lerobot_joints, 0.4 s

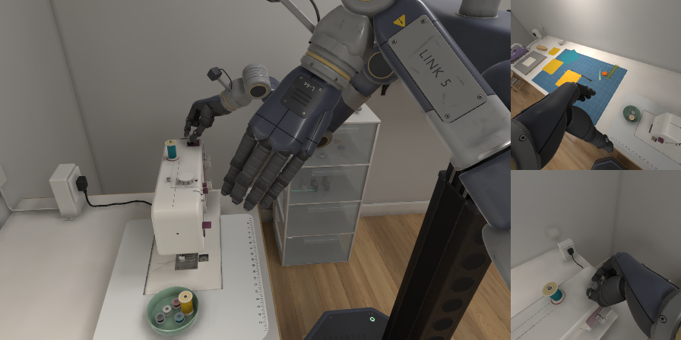R joints 36 37 -46 106 0 -88 86, 585 -239 308, 52 32 -79, 52 -86 0, 7, tips 16 30 125, 16 61 126, 7 44 68, -10 41 60, -21 41 54. L joints 58 100 -48 106 79 -113 103, 458 255 518, 21 -36 -91, -60 -78 17, 96, tips 15 12 123, 21 -106 124, 4 -106 125, -13 -107 122, -28 -104 102. Torso joints 673. Camera 505 656 770, -9 -83 -55, -99 10 1
{"right_j1.pos": 36.1, "right_j2.pos": 36.9, "right_j3.pos": -46.0, "right_j4.pos": 105.9, "right_j5.pos": 0.0, "right_j6.pos": -88.1, "right_j7.pos": 86.1, "right_grip.pos": 8, "right_thumb_x.pos": 16.1, "right_thumb_y.pos": 30.0, "right_thumb_z.pos": 124.6, "right_index_x.pos": 15.9, "right_index_y.pos": 60.7, "right_index_z.pos": 125.9, "right_middle_x.pos": 6.8, "right_middle_y.pos": 44.2, "right_middle_z.pos": 67.9, "right_ring_x.pos": -9.7, "right_ring_y.pos": 41.4, "right_ring_z.pos": 59.8, "right_little_x.pos": -21.3, "right_little_y.pos": 40.8, "right_little_z.pos": 54.1, "left_j1.pos": 58.5, "left_j2.pos": 99.9, "left_j3.pos": -47.9, "left_j4.pos": 106.3, "left_j5.pos": 78.5, "left_j6.pos": -113.4, "left_j7.pos": 103.2, "left_grip.pos": 100, "left_thumb_x.pos": 15.0, "left_thumb_y.pos": 11.9, "left_thumb_z.pos": 123.1, "left_index_x.pos": 21.1, "left_index_y.pos": -105.6, "left_index_z.pos": 124.2, "left_middle_x.pos": 4.0, "left_middle_y.pos": -106.2, "left_middle_z.pos": 125.3, "left_ring_x.pos": -12.6, "left_ring_y.pos": -106.9, "left_ring_z.pos": 121.5, "left_little_x.pos": -28.2, "left_little_y.pos": -104.4, "left_little_z.pos": 102.2, "t1.pos": 673.2}

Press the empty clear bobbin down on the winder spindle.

{"right_j1.pos": 36.8, "right_j2.pos": 34.8, "right_j3.pos": -46.6, "right_j4.pos": 105.4, "right_j5.pos": -1.3, "right_j6.pos": -85.8, "right_j7.pos": 85.9, "right_grip.pos": 0, "right_thumb_x.pos": 16.0, "right_thumb_y.pos": 35.3, "right_thumb_z.pos": 123.4, "right_index_x.pos": 16.6, "right_index_y.pos": 55.4, "right_index_z.pos": 124.6, "right_middle_x.pos": 6.8, "right_middle_y.pos": 44.2, "right_middle_z.pos": 68.0, "right_ring_x.pos": -9.9, "right_ring_y.pos": 41.7, "right_ring_z.pos": 59.0, "right_little_x.pos": -20.9, "right_little_y.pos": 40.8, "right_little_z.pos": 54.3, "left_j1.pos": 58.5, "left_j2.pos": 99.9, "left_j3.pos": -47.9, "left_j4.pos": 106.3, "left_j5.pos": 78.5, "left_j6.pos": -113.4, "left_j7.pos": 103.2, "left_grip.pos": 100, "left_thumb_x.pos": 15.0, "left_thumb_y.pos": 11.9, "left_thumb_z.pos": 123.1, "left_index_x.pos": 21.1, "left_index_y.pos": -105.6, "left_index_z.pos": 124.2, "left_middle_x.pos": 4.0, "left_middle_y.pos": -106.2, "left_middle_z.pos": 125.3, "left_ring_x.pos": -12.6, "left_ring_y.pos": -106.9, "left_ring_z.pos": 121.5, "left_little_x.pos": -28.2, "left_little_y.pos": -104.3, "left_little_z.pos": 102.2, "t1.pos": 673.2}
